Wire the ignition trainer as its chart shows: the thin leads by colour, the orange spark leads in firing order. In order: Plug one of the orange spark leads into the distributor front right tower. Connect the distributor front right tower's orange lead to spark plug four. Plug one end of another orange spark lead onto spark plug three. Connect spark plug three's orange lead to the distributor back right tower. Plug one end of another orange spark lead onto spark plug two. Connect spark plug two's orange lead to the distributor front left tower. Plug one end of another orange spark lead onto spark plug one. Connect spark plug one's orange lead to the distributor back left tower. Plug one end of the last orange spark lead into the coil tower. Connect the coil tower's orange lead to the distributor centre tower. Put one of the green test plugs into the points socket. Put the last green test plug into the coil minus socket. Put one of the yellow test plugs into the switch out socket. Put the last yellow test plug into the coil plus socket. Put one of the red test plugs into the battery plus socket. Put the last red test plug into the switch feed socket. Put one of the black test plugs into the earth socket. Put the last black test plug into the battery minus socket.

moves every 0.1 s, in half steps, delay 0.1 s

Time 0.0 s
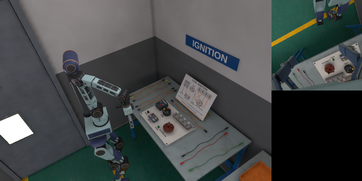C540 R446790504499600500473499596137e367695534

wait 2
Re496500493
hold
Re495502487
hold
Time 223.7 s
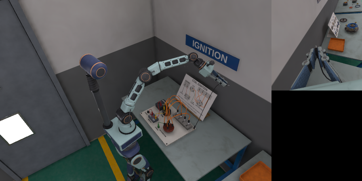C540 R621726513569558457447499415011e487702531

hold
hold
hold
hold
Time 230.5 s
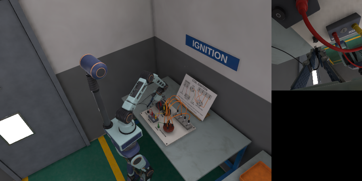C540 R483855600438576482527499404011e489735568

hold
R500500500
hold
hold
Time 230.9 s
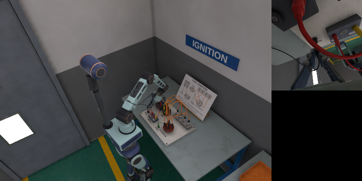C540 R483856600438577482527500404011e489735568

R500504500
R500508500
R500512500499500502500
R501512502
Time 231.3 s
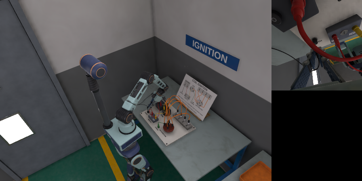C540 R483857600438577482527500404011e490736568

R501510502
R500508500
R499510498
R500512500
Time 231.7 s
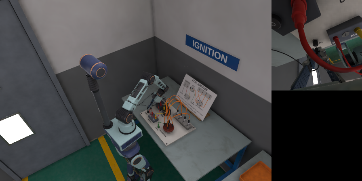C540 R483859600437576482527499404011e490738569

R500512500
R500514500
R500516500
R500516500
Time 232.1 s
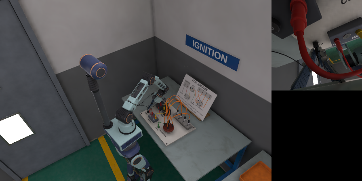C540 R483861600437576482527499404011e491740570

R500520500
R500524500
R500522500
R500524500
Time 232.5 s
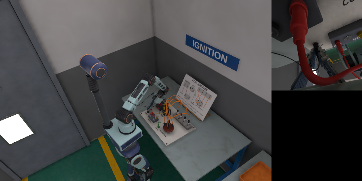C540 R483863600437575482527499404011e492742570

R501502502500500500500
R500502500501500498500
hold
hold
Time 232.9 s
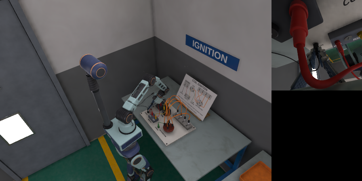C540 R483863600436574482527500404011e492742569

hold
hold
R500500500499500496500
R500498500
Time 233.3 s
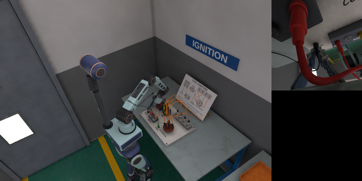C540 R483863600437575482527500404011e492742569

hold
hold
R500498500
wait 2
R500496500500500500513
hold
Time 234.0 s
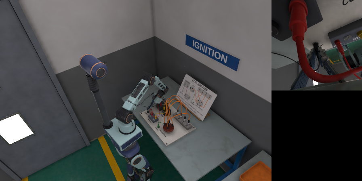C540 R483863600438576482527499404011e491740570

hold
hold
hold
hold
